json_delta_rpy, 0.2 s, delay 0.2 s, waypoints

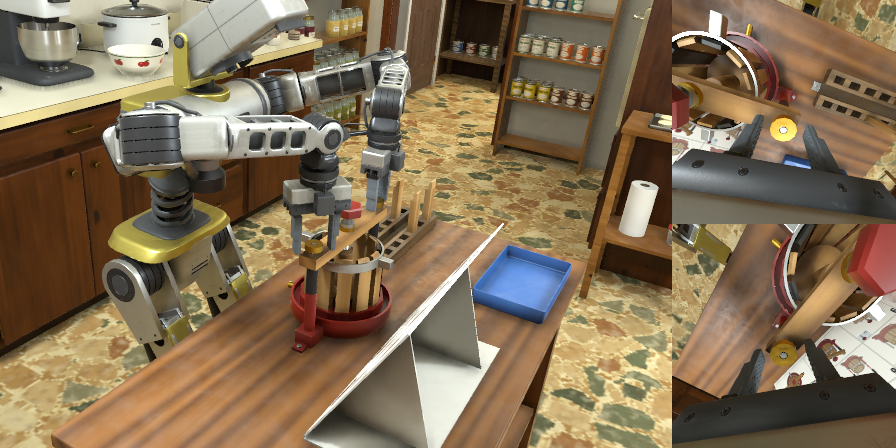R 396 -143 212, 0 0 -100, 65 76 0, 56. L 404 108 213, 0 0 -100, -6 100 0, 56. Base. Camera 891 -1066 764, -40 81 -44, 88 47 7

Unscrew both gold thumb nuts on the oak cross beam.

{"right": {"position": {"x": -0.1, "y": -0.3, "z": 0.1}, "rotation": {"roll": 0.1, "pitch": 0.0, "yaw": -28.2}}, "left": {"position": {"x": 0.0, "y": -0.5, "z": 0.4}, "rotation": {"roll": -0.1, "pitch": -0.1, "yaw": -28.1}}, "base": {"forward": 0.0, "left": 0.1, "turn_left": 0.0}}
